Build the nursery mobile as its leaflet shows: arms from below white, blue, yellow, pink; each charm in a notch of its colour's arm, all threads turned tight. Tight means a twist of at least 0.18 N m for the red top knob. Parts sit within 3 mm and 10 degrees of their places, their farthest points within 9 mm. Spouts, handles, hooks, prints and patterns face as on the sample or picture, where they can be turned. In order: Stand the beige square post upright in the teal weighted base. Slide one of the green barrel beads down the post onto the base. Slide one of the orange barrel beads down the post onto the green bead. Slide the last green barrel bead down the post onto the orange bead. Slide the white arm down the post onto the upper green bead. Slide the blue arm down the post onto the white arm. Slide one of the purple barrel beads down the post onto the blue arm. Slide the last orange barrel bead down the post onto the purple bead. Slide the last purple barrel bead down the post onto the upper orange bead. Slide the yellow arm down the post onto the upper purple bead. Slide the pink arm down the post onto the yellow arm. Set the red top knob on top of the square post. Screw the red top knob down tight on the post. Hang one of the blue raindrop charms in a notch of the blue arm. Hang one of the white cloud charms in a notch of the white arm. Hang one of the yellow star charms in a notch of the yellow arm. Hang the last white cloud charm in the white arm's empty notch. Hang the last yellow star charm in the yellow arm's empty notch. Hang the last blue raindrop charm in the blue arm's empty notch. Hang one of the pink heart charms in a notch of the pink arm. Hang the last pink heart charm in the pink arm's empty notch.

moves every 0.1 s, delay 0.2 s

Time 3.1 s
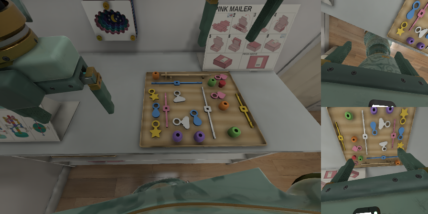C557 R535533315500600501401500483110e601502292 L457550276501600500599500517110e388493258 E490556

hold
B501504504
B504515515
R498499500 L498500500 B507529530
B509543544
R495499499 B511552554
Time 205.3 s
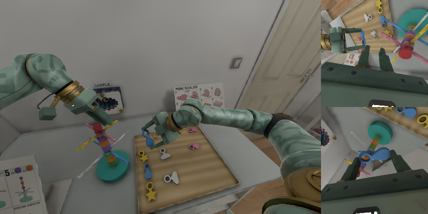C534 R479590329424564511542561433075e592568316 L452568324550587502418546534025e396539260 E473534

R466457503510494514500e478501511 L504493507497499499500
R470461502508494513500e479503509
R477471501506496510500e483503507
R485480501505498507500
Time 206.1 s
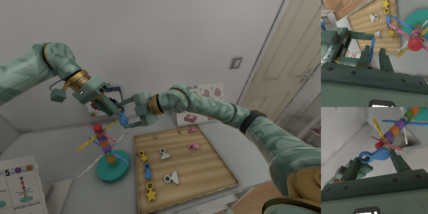C534 R461567331409540511530582451075e579569322 L455565328552585498419550531025e403536264 E473534

L500501499
L505506498500501500500
L511512497500502501500
L514517497
L513518499
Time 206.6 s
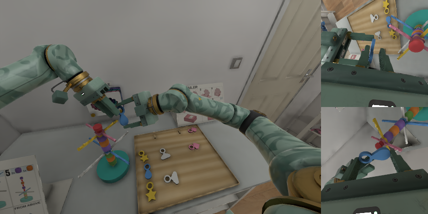C534 R461567331409540511530582451075e579569322 L456567328552586497419550531025e403536264 E473534

L510516499
L508513499
L505508499
hold
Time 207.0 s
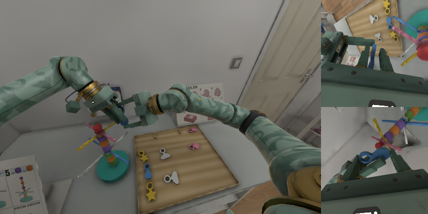C534 R461567331409540511530582451075e579569322 L461574327551586497419549532025e404541265 E473534

hold
L500499499501500500475
hold
L500499500500500500500
hold
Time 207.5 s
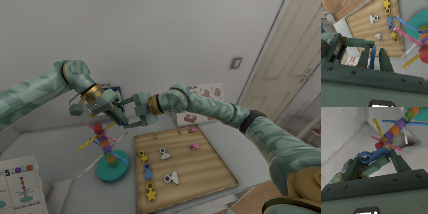C534 R461567331409540511530582451075e579569322 L462575327551586497419549532023e404542265 E473534

hold
hold
R501499499500499500510
hold
hold
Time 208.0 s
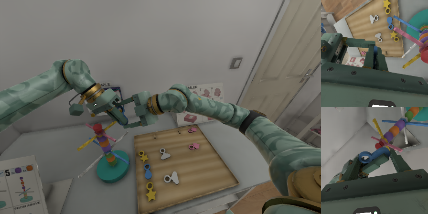C534 R460567331409540511530582450075e579569322 L462575327551586497419549533007e404542265 E473534

hold
hold
hold
R510496498 L489497502503500502500
R521495498499501499500 L475495505506500504500
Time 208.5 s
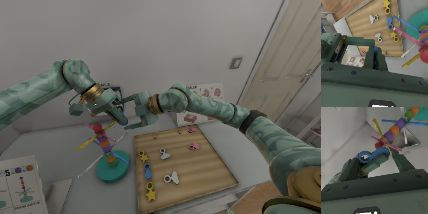C534 R461567331409540511530582451085e579569322 L461575327551586497419549532007e404542265 E473534

R528510502495502495500 L462492508508501505500
R529529507491503491500 L454490511509501506500
R527543511488504489500 L448488515508501505500
R525548512486505488492 L447489517507501504500
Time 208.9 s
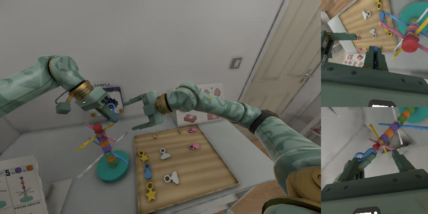C534 R469569332411545510533578446085e586567320 L450573330546589504417542537007e400540263 E473534

R524549512486505487500 L447497518506500504500
R525549512486505486500 L447508517506500505500
R525550513486505486500e504500497 L448518516507500505500
R524549513486505487500e501501499 L451525515507500505500
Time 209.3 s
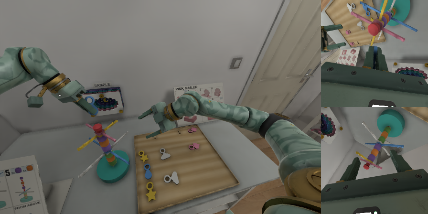C534 R481592337423563505541556428077e593568315 L424571338541590514415532542007e397535260 E473534

R524548512487505487500 L455533513507500505500
R525548511487505487500 L461539511508501505500
R525548511486505487500 L470546507509501505500
R525548511486505487500 L478552503509500506500
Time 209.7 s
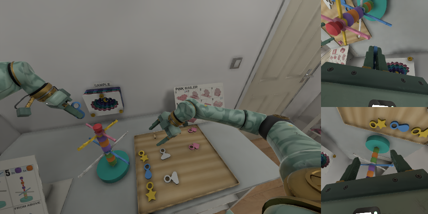C534 R490611342434575497544535417077e594569314 L407582343536591521414523545007e397539261 E473534

R523544511488505487500 L483554500509500506500
R520538509490504489500 L486553499509500505500
R515528507492503492500 L492550497509500504500
R511519504494503494500 L497545496508500504500
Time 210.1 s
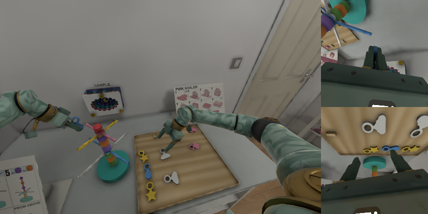C534 R501632347449585484542508409077e589573315 L397606344528590534413508549007e390554254 E473534

R506509502 L501535495506501504500
R502503500 L503524495504501502500
L502512497502500501500
hold
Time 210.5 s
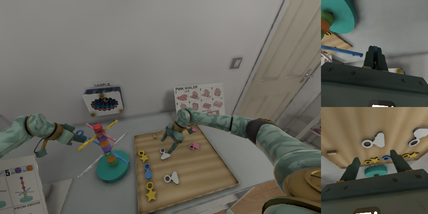C534 R504638348453586480540500408077e587575316 L397622342524588542414500550007e387564249 E473534

hold
hold
L504506503
L509513506
L513515506
